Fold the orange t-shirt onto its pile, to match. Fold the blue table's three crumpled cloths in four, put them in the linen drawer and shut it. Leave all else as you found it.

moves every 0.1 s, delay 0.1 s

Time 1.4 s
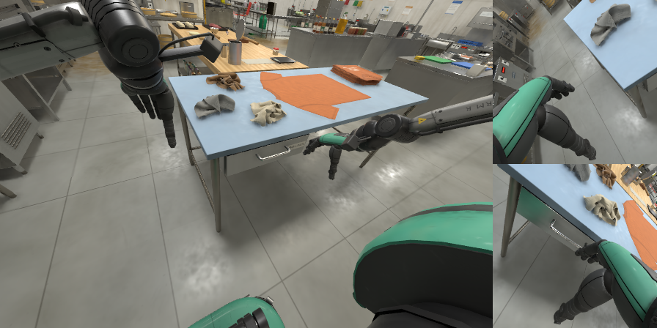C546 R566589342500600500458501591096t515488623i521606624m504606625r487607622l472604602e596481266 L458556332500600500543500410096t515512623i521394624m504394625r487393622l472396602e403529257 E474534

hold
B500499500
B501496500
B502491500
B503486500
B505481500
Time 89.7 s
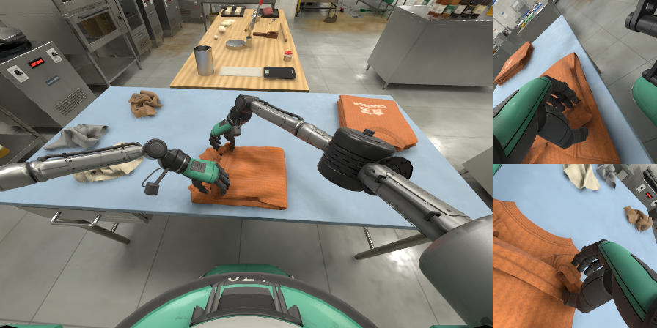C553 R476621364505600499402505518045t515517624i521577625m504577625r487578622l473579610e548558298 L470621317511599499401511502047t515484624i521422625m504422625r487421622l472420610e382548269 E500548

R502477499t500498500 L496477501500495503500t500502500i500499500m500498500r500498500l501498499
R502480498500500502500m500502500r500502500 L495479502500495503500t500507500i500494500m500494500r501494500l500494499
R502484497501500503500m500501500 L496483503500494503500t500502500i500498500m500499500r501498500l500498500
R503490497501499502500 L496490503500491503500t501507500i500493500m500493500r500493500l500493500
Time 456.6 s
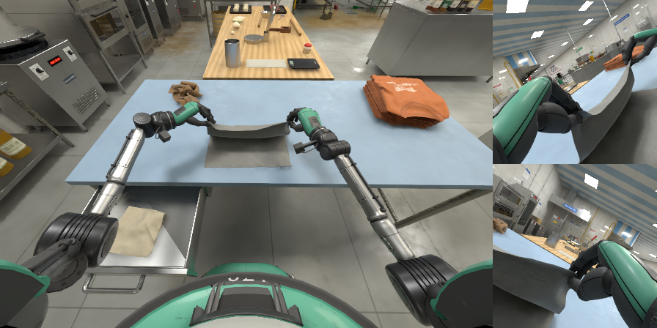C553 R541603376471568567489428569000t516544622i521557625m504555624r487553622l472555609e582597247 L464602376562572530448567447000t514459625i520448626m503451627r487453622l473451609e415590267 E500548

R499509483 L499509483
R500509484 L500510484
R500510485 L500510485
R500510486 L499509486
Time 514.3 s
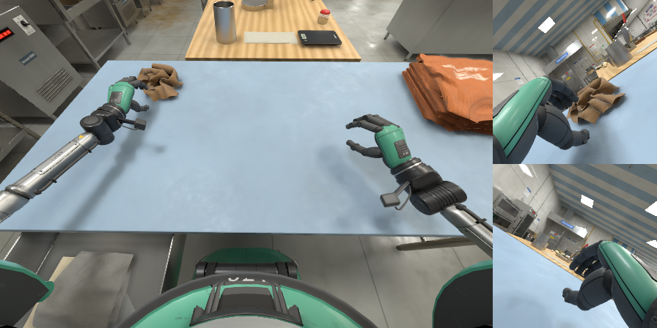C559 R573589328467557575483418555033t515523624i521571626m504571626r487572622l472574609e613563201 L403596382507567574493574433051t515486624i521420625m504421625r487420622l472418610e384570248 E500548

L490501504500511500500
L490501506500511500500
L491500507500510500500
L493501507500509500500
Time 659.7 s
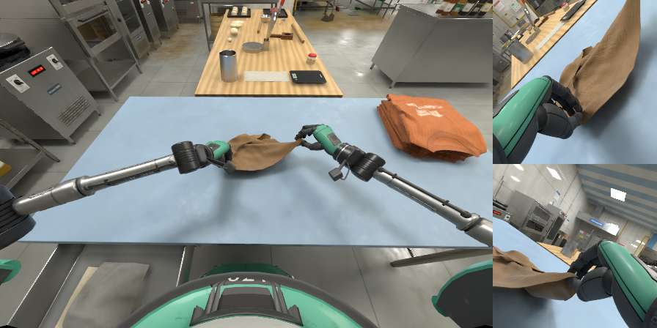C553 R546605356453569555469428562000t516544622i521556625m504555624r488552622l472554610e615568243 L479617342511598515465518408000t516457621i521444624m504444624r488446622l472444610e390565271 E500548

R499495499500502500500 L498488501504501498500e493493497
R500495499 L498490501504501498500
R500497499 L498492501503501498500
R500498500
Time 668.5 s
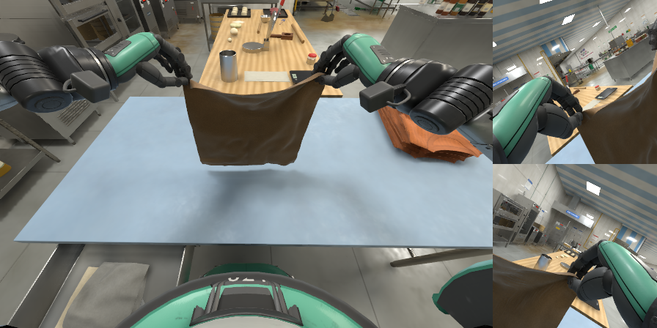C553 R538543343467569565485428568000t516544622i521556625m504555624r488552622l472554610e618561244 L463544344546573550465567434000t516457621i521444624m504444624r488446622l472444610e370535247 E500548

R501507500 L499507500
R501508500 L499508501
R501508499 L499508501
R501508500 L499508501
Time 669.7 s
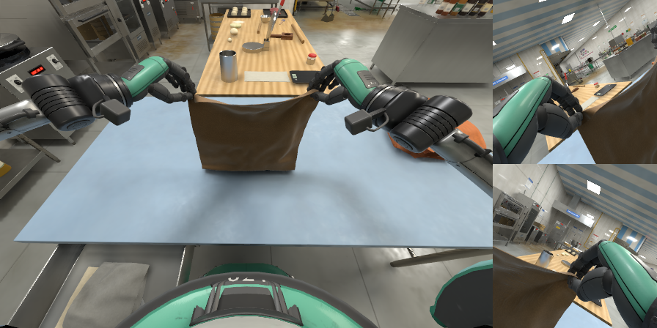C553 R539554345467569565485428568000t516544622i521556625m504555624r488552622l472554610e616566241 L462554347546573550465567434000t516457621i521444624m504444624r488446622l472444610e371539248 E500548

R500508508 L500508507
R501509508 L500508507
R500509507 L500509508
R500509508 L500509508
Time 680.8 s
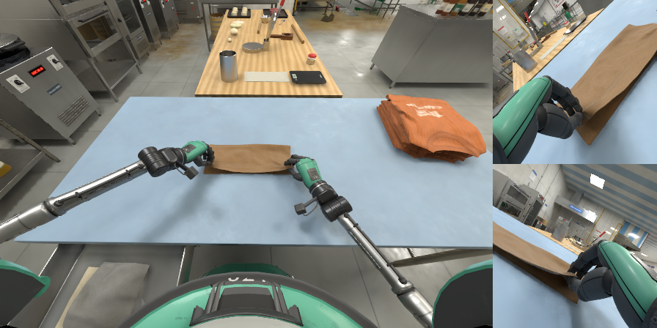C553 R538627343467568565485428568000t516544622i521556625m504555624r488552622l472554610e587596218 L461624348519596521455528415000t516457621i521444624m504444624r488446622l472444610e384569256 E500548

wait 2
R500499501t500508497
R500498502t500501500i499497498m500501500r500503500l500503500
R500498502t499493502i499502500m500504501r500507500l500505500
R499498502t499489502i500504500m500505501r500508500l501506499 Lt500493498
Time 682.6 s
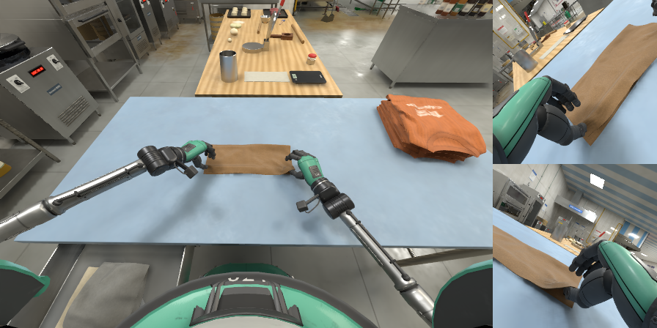C553 R540625344467568565485428568026t515526625i521567626m504567625r488568622l472570609e589595219 L461623349519596521455528415031t515476624i521430625m504430625r488429622l473427609e384568257 E500548

R508499494 L500492499
R508499495 L500489499i500495500
R508499495 L500488498r500499500
R508499495 L500488498l500499500
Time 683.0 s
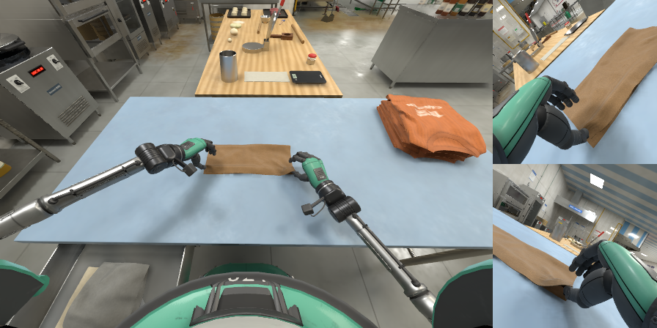C553 R543624341467568565485428568026t515526625i521567626m504567625r488568622l472570609e591593216 L461619348519596521455528415050t515485624i521421625m504421625r488420622l473419609e383567257 E500548

R507499495 L500487498
R506498495 L500487498
R505498496 L500488499
R504499497 L499490500
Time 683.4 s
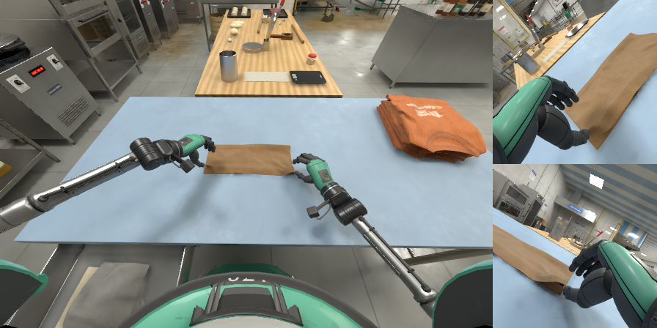C553 R546624339467568565485428568026t515526625i521567626m504567625r488568622l472570609e593591214 L461614347519596521455528415050t515486624i521421625m504421625r488420622l473418609e382565256 E500548

L499493500
L500496499
hold
L500499500
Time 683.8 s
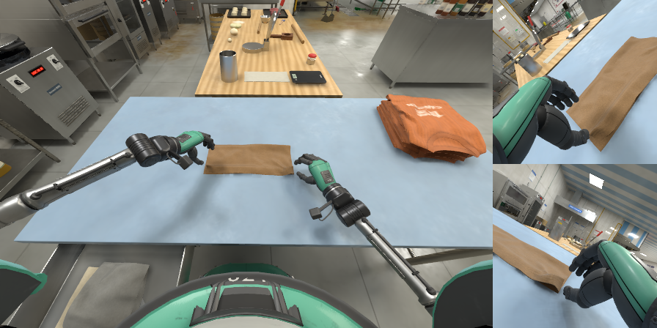C553 R547624339467568565485428568026t515526625i521567626m504567625r488568622l472570609e593591214 L461611347519596521455528415050t515486624i521421625m504421625r488420622l473418609e381564256 E500548

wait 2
R501499499 L502500500500501500500m500499500
R503497499t500499500i500501500m500501500r500501500l500501500 L503500501499502501500t500501500i500499500m500498500r500499500l500499500
R504496498 L505499502499504501500
R505496498t500498500i500501500m500501500r500501500l500501500 L506499502500506501500t500502500i500498500m500498500r500498500l500498500
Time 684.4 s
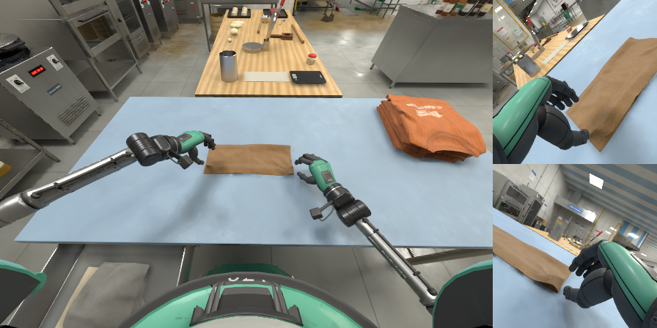C553 R548623338467568565485428568027t515526625i521568626m504568625r488568622l472570609e594590214 L462611348519596520453527416052t515486624i521420625m504420625r488420622l473417609e382564258 E500548

R506495498501500500500i500501500m500501500r500501500l500501500 L507500502499507501500l500499500
R507493498i500502500m500502500r500502500l500502500 L508500503499507502500t500502500i500498500m500498500r500498500l500498500
R507492497501500499500i500501500 L510500504499508502500
R508492497t500498500i500502500m500502500r500502500l500502500 L511500504499509502500t500502500i500498500m500498500r500497500l500498500
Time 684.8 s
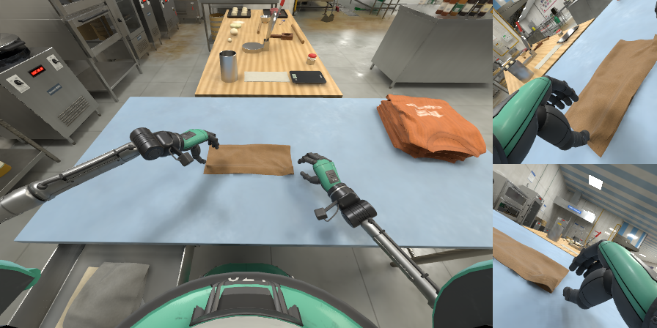C553 R550621338467568566485428567030t515525625i521569626m504570625r488570622l472572609e596588212 L465611349519597517444525421055t515488624i521418625m504418625r487418622l473415609e384564262 E500548

R509492497501500500500 L512500504499510502500i500498500r500498500
R510490497m500501500 L512500504499511502500t500502500i500498500m500498500r500498500l500498500
R510490497502500500500t501498500i500501500m500501500r500501500l500501500 L513500505499512502500t500502500i500498500m500498500r500498500
R511490497i500502500m500502500r500502500l500502500 L513501505498512502500t500503500i500498500m500498500r500498500l500498500
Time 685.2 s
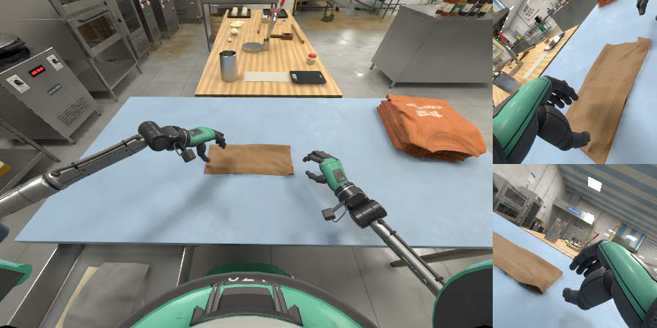C553 R553617336468567567485427566033t514523625i521571626m504571625r488572622l472573609e599586211 L470612350518597513433522429059t515490624i521416625m504416625r487416622l473413609e386564266 E500548

R511489497501500500500t500498500 L514501505498512503500t500503500i500497500m500497500r500497500l500498500
R511488497501500500500t500498500i500502500m500502500r500502500l500502500 L515501505499513503500
R512488497502499500500 L515501505499513503500t500503500i500497500m500497500r500497500l500498499
R512487497502499499500t500498500i500502500m500502500r500502500l500502500 L515502505499513502500
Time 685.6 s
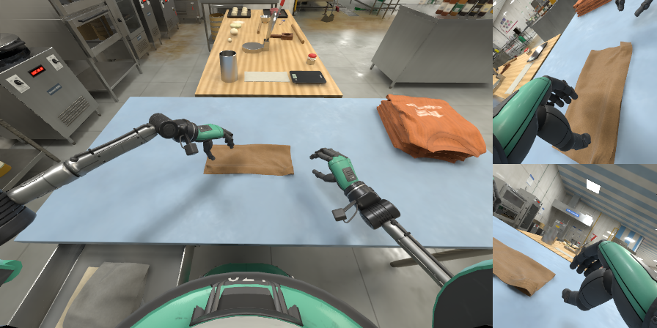C553 R559612335468566568484425565038t515521625i521573626m504573626r488574622l472575609e603581208 L477612352516598507419517444065t515493624i521413625m504413625r487412622l473410609e394565275 E500548

R512487497 L516501505499513503500t500503500i500498500m500498500r500498500l500497499
R511487497501500500500t500498500l500502500 L516502504499513503500t500503500i500498500m500498500r500498500
R511487497502500500500i500501500m500501500r500501500 L516503505500513503500m500498500r500498500
R511487497t500498500i500502500m500502500r500502500l500502500 L515506504500513504500t500502500i500498500m500498500r500498500l499498499
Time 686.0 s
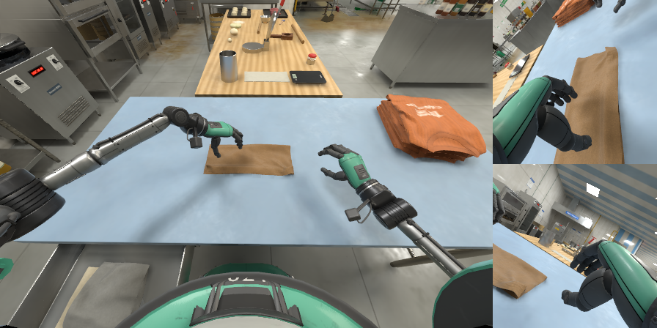C553 R563608334468565569483424563041t515519625i521575626m504575626r488575622l472577609e606577207 L482613354513599503410513458071t515496624i521411625m504411625r487410622l473409609e400566280 E500548

R512488498501500499500 L515507504500512504500
R512487498501500499500t500498500i500502500m500502500r500502500l500502500 L515507504500512503500t500502500i500498500m500498500r500498500l500498499
R511487498501500500500 L515508504501511503500
R509488498501500500500t500498500 L514509504501511503500i500498500m500498500l499495498
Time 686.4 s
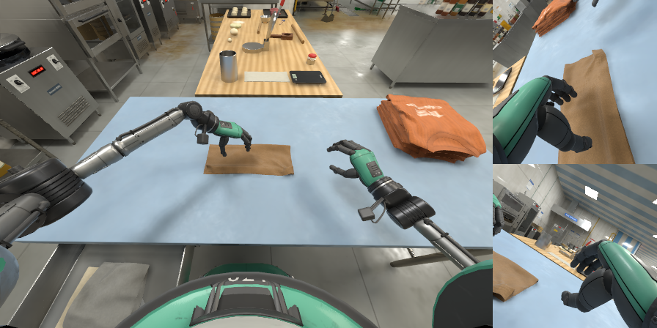C553 R569601332468564570483423562045t515517624i521577626m504577626r488578622l472580609e609571205 L490616355508600500403508478076t515498624i521408626m504408625r487407622l473410609e411566288 E500548

R509489498502500500500 L513509504500510503500m500499500r500499500
R509490498i500501500m500501500r500501500l500501500 L513508503500509503500t500501500m500499500r500499500
R508490498501500500500 L512508502500509503500
R507490499t500499500i500501500m500501500r500501500l501501500 L510507503501508502500i500499500m500499500r500499500
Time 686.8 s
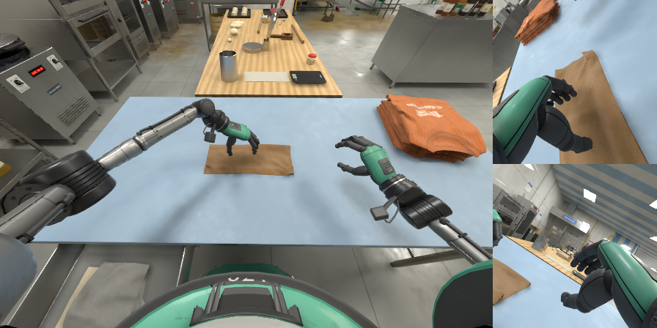C553 R572597332468562571483422560048t515516624i521578626m504578626r488578622l472580609e611568204 L495620357504600500400504492078t514500624i521407626m504407625r487406622l473408608e421566292 E500548

R506492499501499499500i500501500 L509506503501507502500
R505493499m500501500r500501500l500501500 L507506501500506502500
R504495499 L506505501500505501500
R503496499 L504503501500503501500
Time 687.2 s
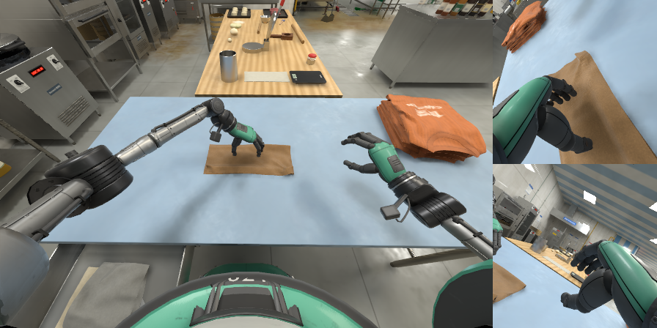C553 R575594331468562572481422559049t515515624i521579626m504579626r488579622l472582609e612565203 L499623358501600500400501503079t514500624i522406626m504406625r487406622l473408608e427566294 E500548

L502501501
hold
hold
hold
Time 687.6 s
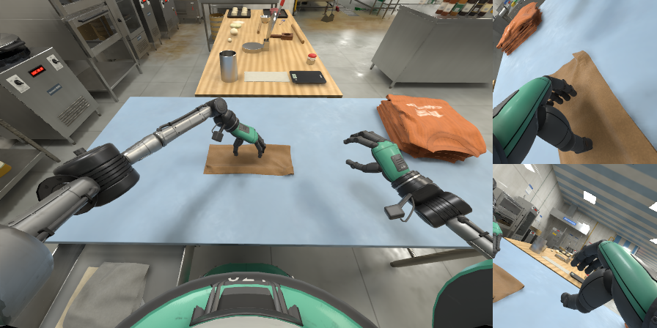C553 R575593331468562572481422559049t515515624i521579626m504579626r488580622l472582609e613564203 L499624358500600500400500504079t514500624i522406626m504406625r487406622l473408608e429566294 E500548

L500501500
L501502500
L501504500
L501505500
L500506499
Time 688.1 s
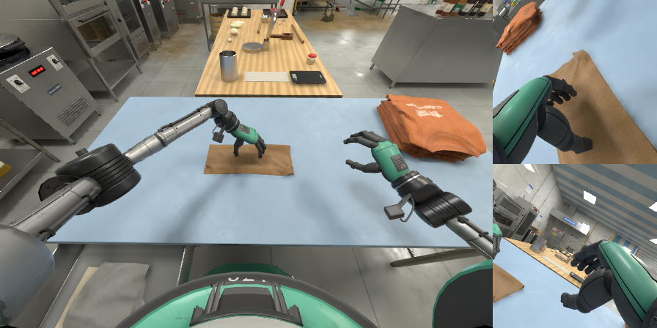C553 R575593331468562572482422559049t515515624i521579626m504579626r488580622l472582609e613564203 L500625358500600500400500504079t514500624i522406626m504406625r487406622l473408608e430566294 E500548

L500507499
L500508500
L501507500
L502506500
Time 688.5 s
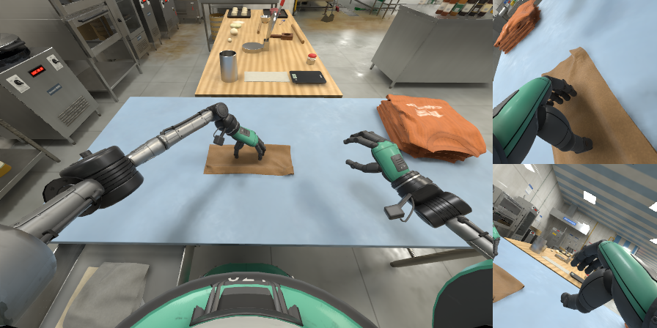C553 R575593331468562572482422559049t515515624i521579626m504579626r488580622l472582609e613565203 L500628358500600499400500504079t514500624i522406626m504406625r487406622l473408608e430567294 E500548

L501506500
L501504500
L500503500
Lt501501500
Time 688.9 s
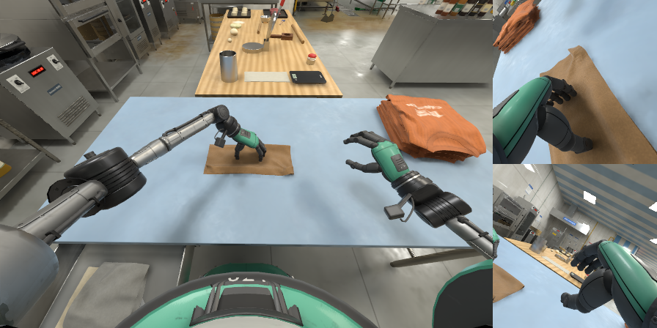C553 R575593331468562572481422559049t515515624i521579626m504579626r488580622l472582609e613565203 L501630358501600500400501504079t515500624i522406626m504407625r487406622l473408608e432568294 E500548

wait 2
Lt500498500m500501500r500504500l499500500
Lt500493500i499503500m500502500r500506500l500502501
Lt500487501i499506501m500504501
Lt501487501i499507501m500505501r500504500l500501500
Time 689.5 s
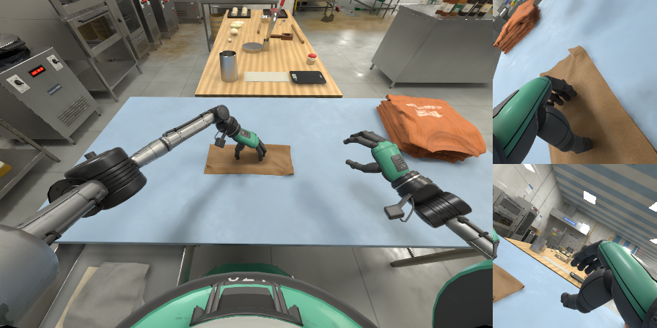C553 R575593331468562572482422559049t515515624i521579626m504579626r488580622l472582609e613565203 L501630358501600500400501504076t515498624i521408626m504408625r487410622l473410609e432568294 E500548

Lt501486500i500507500m500506500r500503500l500502500
Lt501491500r500503500l500502500
Lt501489499i500507500m500505500r500504500l500504500
Lt501493499i500506499m500505500r500506500l500506500
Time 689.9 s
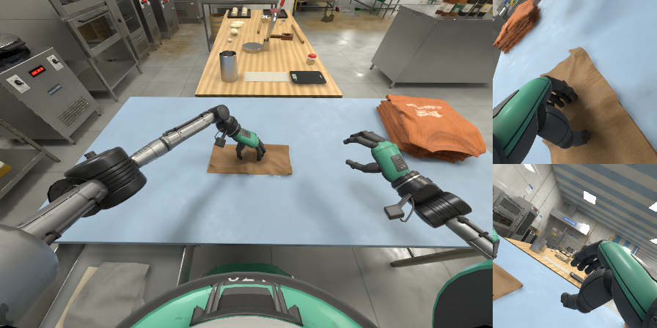C553 R575593331468562572482422559049t515515624i521579626m504579626r488580622l472582609e613565203 L501630358500600500400500504056t515485625i521415626m504414625r487415622l473413609e432568294 E500548

Lt500496499l499504500
Lt500504500i500501500m500501500r500501500l499499500
Lt500509500i500497500m500497500r500496500l500495500
Lt500510500i500496500r500495500l501497500
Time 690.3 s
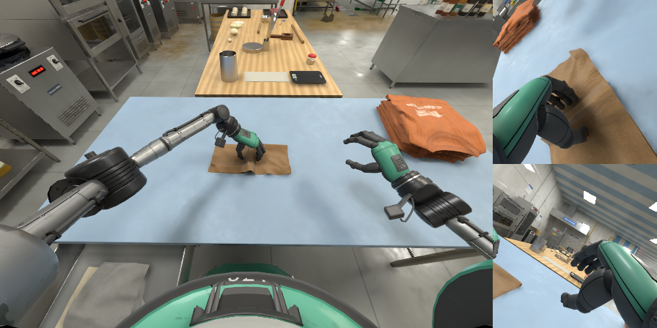C553 R575593331468562572482422559049t515515624i521579626m504579626r488580622l472582609e613565203 L501630358500600500400500504052t515485624i521418625m504417625r487418622l472414609e432568294 E500548

Lt500509500i500495500m500496500r500496500
Lt500507500m499497501l500499500
Lt500506500
Li501498500
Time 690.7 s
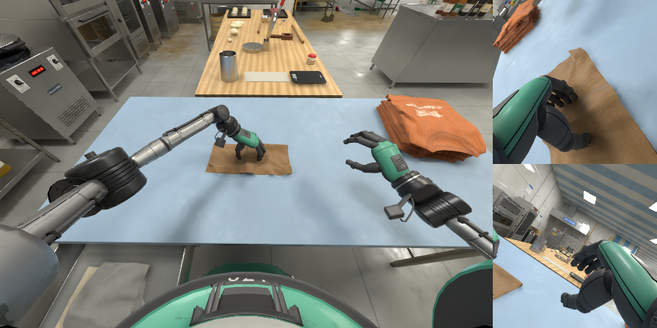C553 R575593331468562572482422559049t515515624i521579626m504579626r488580622l472582609e613565203 L501630358501600500400501504065t515494624i521414625m504414625r487414622l473412609e432568294 E500548

Lt500496500i500501500m500500501r500505500l500504500
Lt501489500i500504500m500502500r500506500l500506500
Lt501482500i500508500m500503500
Lt501482499i500509500m500504500
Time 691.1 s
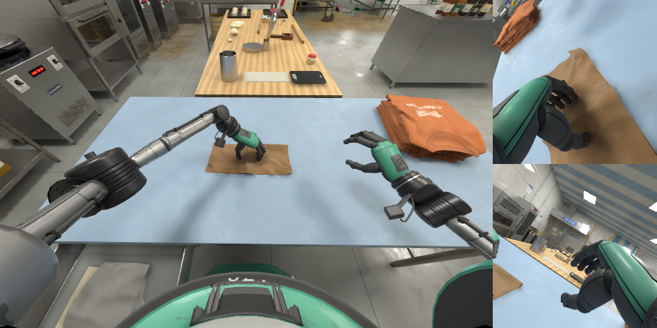C553 R575593331468562572482422559049t515515624i521579626m504579626r488580622l472582609e613565203 L501630358501600500400501504059t515489624i521416625m504415625r487419622l473417609e432568294 E500548

Lt501485498i500509499m500506499r500503500l499503500
Lt500492499m500506500r500506500l500505500
Lt500499500i500504500r500505500l500504500
Lt500506501i500500501m500501501r500501500l500500501
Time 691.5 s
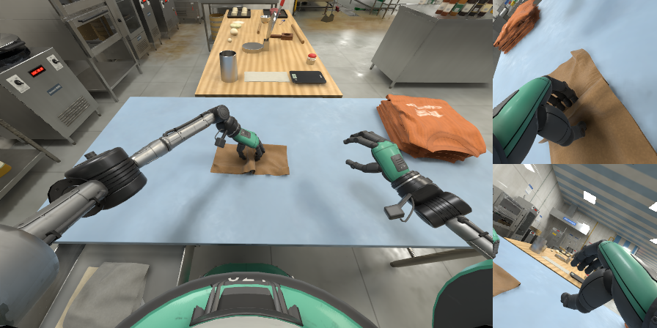C553 R575593331468562572482422559049t515515624i521579626m504579626r488580622l472582609e613565203 L501630358501600500400501504035t516473623i521424625m504423625r487424622l473422609e432568294 E500548

Lt499511502i500497501m500498501r500496500l500496500
Lt499512501i500496500r500495500
Lt500510500i500495500m500498500
Lt500508500m500498500
